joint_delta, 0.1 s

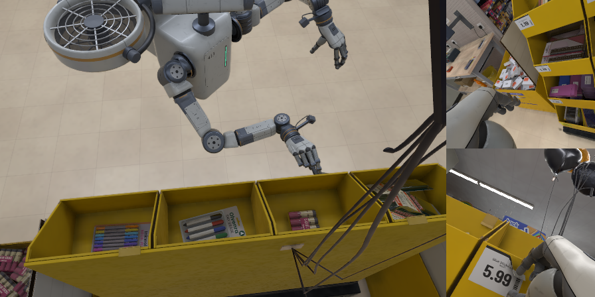R joints 50 10 -65 80 -54 -86 92, 621 -88 342, 83 -36 -42, 32 -30 90, 12, tips 15 28 124, 15 66 125, 6 43 74, -10 40 66, -21 39 60. L joints 98 88 -69 123 86 -84 34, 384 308 408, 0 0 -100, -100 1 0, 96, tips 15 12 123, 21 -106 124, 4 -106 125, -13 -107 122, -28 -104 102. Torso joints 646. Camera 708 -672 1323, -33 39 -86, 75 66 1

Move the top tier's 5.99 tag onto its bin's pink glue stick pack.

R505506473464446509534494t500503500i500495500m500500501r500500500l500500500
